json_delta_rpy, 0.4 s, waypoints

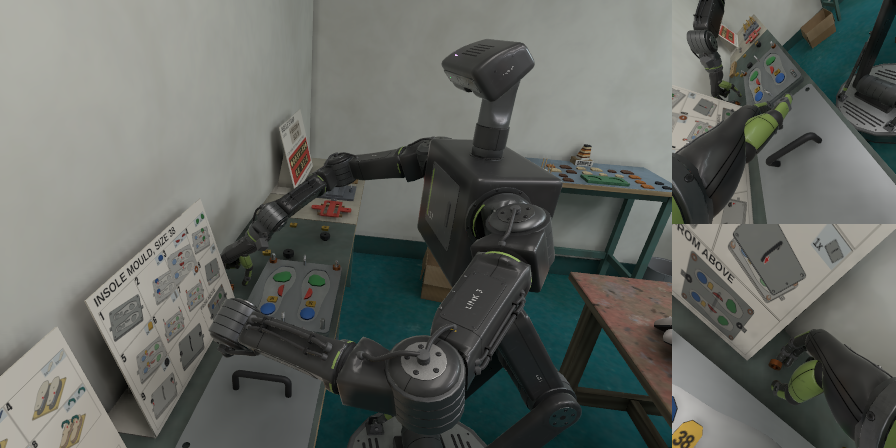R 573 -203 28, -1 -1 -100, 100 -3 -1, 30, tips 15 24 124, 24 70 125, 6 69 125, -10 40 66, -21 39 60. L 464 183 82, 0 -1 -100, 21 98 -1, 0, tips 65 -95 79, 23 -80 105, 5 -84 111, -13 -78 106, -31 -68 91. Base. Camera 417 799 699, -10 -89 -44, -99 9 5

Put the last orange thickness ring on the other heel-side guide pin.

{"right": {"position": {"x": -11.1, "y": 0.1, "z": 0.3}, "rotation": {"roll": 0.1, "pitch": 0.0, "yaw": -0.1}, "thumb": {"thumb_x": 0.1, "thumb_y": 0.0, "thumb_z": 0.0}, "index": {"index_x": 0.0, "index_y": -1.0, "index_z": 0.0}, "middle": {"middle_x": 0.0, "middle_y": -0.5, "middle_z": 0.2}, "ring": {"ring_x": -0.3, "ring_y": 0.1, "ring_z": 0.8}, "little": {"little_x": 0.2, "little_y": -0.2, "little_z": 0.8}}, "left": {"position": {"x": -0.2, "y": 0.0, "z": 0.1}, "rotation": {"roll": 0.1, "pitch": 0.0, "yaw": 0.0}, "thumb": {"thumb_x": 0.6, "thumb_y": -0.8, "thumb_z": -0.1}, "index": {"index_x": 0.0, "index_y": 0.6, "index_z": -0.3}, "middle": {"middle_x": -0.1, "middle_y": -0.7, "middle_z": -0.5}, "ring": {"ring_x": 0.0, "ring_y": 0.1, "ring_z": 0.0}, "little": {"little_x": -0.1, "little_y": -0.5, "little_z": -0.3}}, "base": {"forward": -0.2, "left": 0.1, "turn_left": 0.0}}
